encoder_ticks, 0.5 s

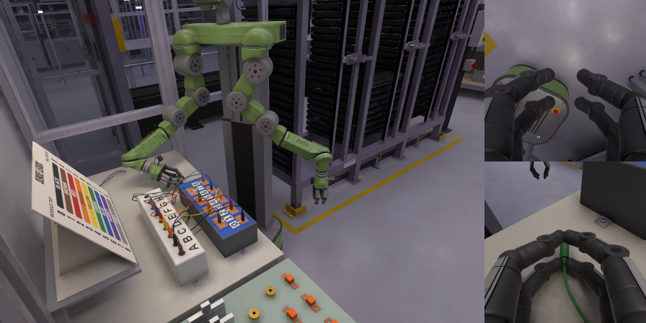R joints 13 -10 64 17 108 -143 22, 392 -80 852, -34 83 -44, 92 38 0, 0, tips 19 -6 146, 18 5 146, -18 6 146, -18 -10 147. L joints 105 -34 73 28 158 77 -99, 4 490 670, 0 1 -100, 89 47 0, 24, tips 18 20 146, 18 -20 147, -18 -20 147, -18 20 147. Torso joints 742. Base. Camera 1207 806 1586, -73 -47 -49, -51 86 -6
2195,1939,2779,2238,3278,416,2300,0,19,-6,146,18,5,146,-18,6,146,-18,-10,147,3241,1656,2873,2362,3850,2924,923,24,18,20,146,18,-20,147,-18,-20,147,-18,20,147,742,0,0,2048

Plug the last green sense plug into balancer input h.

2111,1946,2925,2261,3170,330,2383,0,19,4,141,18,-10,139,-18,-7,139,-18,8,139,3241,1656,2873,2362,3850,2924,924,23,18,20,146,18,-20,147,-18,-20,147,-18,19,147,742,0,0,2048
